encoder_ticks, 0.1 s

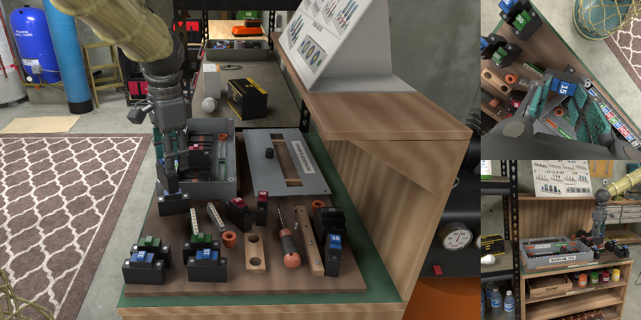R joints 142 36 36 119 -59 -60 50, 630 -183 171, 0 -1 -100, -9 100 -1, 41. Torso joints 643. Camera 470 -846 558, 38 77 -50, 90 -44 1
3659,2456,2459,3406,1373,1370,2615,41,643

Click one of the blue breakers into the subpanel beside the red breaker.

3661,2413,2446,3383,1410,1394,2779,30,643
